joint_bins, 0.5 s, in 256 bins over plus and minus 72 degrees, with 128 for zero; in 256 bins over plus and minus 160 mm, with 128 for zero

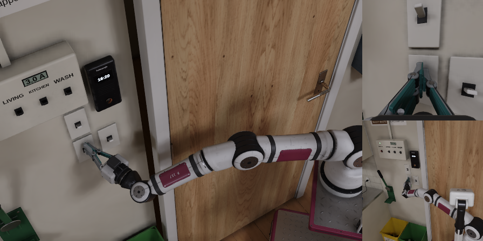R joints -24 72 3 44 -120 60 126, 1085 204 1173, 90 -42 13, -42 -91 0, 0. Torso joints 480. Camera 520 1027 2448, 18 -61 -77, -97 -24 -3

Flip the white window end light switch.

127 104 143 153 154 127 108 113 128
